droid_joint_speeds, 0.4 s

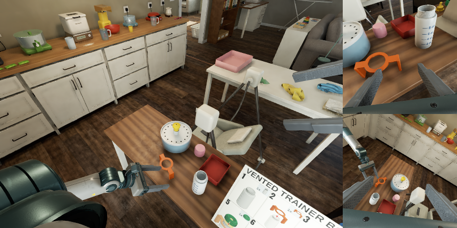R joints 70 34 -32 124 -82 83 -17, 505 -38 594, 13 81 -58, 96 5 28, 128. L joints -27 46 -14 121 -143 25 -7, 420 276 59, 67 -45 -60, -57 -82 -1, 87. Torso joints 877. Base. Camera 124 44 808, 63 38 -68, 52 -85 0

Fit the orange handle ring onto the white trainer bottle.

[0.00, 0.00, 0.00, 0.00, 0.00, 0.00, 0.00, 0.00, 0.51, 0.42, -0.30, 0.14, 0.36, 0.56, -0.15, 0.28, 0.000, 0.000, 0.000, 0.000]
